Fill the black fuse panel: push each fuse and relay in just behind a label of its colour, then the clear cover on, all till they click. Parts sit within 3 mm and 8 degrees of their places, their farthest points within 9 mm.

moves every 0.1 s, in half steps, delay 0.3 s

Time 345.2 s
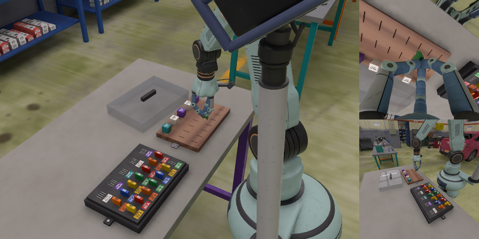C539 R513699509500600501450501414000t500494643i505507644m495507644e541573455

R441500405t500519487i478485480m521485481
R442500403t500520486i477485479m522485480
R442504403t500521485i476484478m523485479
R444512409t500522485
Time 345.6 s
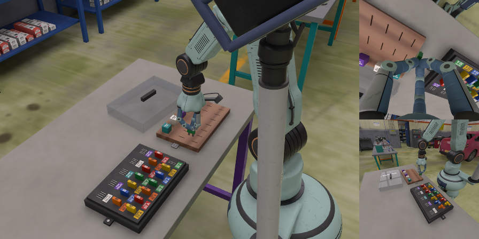C539 R501699488500600501450501414000t500491644i505505643m495505643e542571447

R453522425t500523484i475484476m524484477
R463530443i474483475m525484476
R480530470t500524483
R492526489t500525482i473482473m526483474
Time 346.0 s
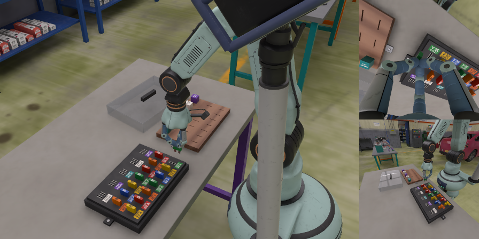C539 R489701469500600501450501414000t500491644i505505643m495505643e539571444

R496514498i472482473m527483474
R500508500500500500500t500526480i472482472m527483473
Rt500528479m528483473
Ri471483471m528483472
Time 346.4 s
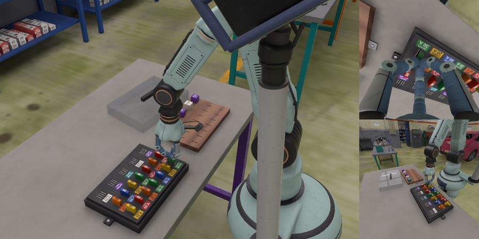C539 R486706465500600500449500414000t500491645i505504642m495504642e534573445

hold
R499500498t500521486i478487482m521488483
R500494500t500505496i495497497m504497498
R501488504t500493501i509505504m491505504
